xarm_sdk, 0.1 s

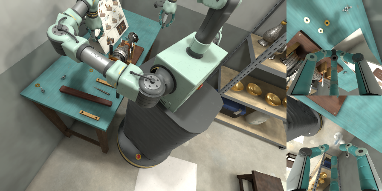R 383 -339 1030, 0 0 -100, 42 -91 0, 33, tips 0 -25 146, 22 12 146, -22 12 146. L 582 68 956, 10 -8 -99, 95 29 7, 14, tips 0 15 146, 13 -7 146, -14 -8 146. Base. Camera -83 478 1522, 27 -50 -83, -71 -68 18
right.set_servo_cartesian([382.5, -339.3, 1030.1, -180.0, 0.1, 25.0])
right.set_gripper_position(200)
right.move_thumb(0.0, -24.6, 146.3)
right.move_index(21.6, 12.2, 146.5)
right.move_middle(-21.6, 12.3, 146.4)
left.set_servo_cartesian([582.2, 68.2, 956.1, 176.0, 5.8, 106.4])
left.set_gripper_position(85)
left.move_thumb(0.0, 14.6, 146.0)
left.move_index(13.0, -7.2, 145.9)
left.move_middle(-13.8, -8.0, 146.4)
base.move(0.0, 0.0, 0.0)

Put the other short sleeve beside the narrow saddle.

right.set_servo_cartesian([382.8, -339.2, 1030.2, -180.0, 0.1, 25.0])
right.set_gripper_position(202)
right.move_thumb(0.0, -25.4, 146.6)
right.move_index(22.1, 12.0, 146.6)
right.move_middle(-21.6, 12.2, 146.5)
left.set_servo_cartesian([549.7, 12.1, 974.7, 176.4, 6.2, 92.5])
left.set_gripper_position(0)
left.move_thumb(0.0, 1.7, 139.7)
left.move_index(-3.8, 0.3, 135.9)
left.move_middle(3.7, 1.9, 136.0)
base.move(-0.1, 0.1, 0.0)
